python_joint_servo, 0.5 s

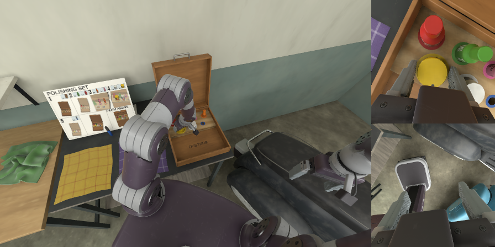R joints 27 -17 25 118 0 53 -27, 283 -302 303, 0 0 -100, 0 -100 0, 94. L joints -2 35 38 86 -65 21 120, 487 243 52, 20 31 -93, 83 -56 -1, 62. Torso joints 735. Base. Head 21 54. Camera 11 26 802, 55 21 -81, 36 -93 0
right.servo_j([0.472, -0.292, 0.440, 2.068, 0.000, 0.926, -0.472])
right.gripper.move(0.094)
left.servo_j([-0.042, 0.610, 0.671, 1.499, -1.134, 0.364, 2.095])
left.gripper.move(0.062)
torso.move(0.735)
base.move(0.000, 0.000, 0.000)
head.move(0.363, 0.936)

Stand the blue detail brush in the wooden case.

right.servo_j([0.470, -0.292, 0.440, 2.068, 0.000, 0.927, -0.470])
left.servo_j([0.037, 0.465, 0.537, 1.704, -0.960, 0.377, 1.839])
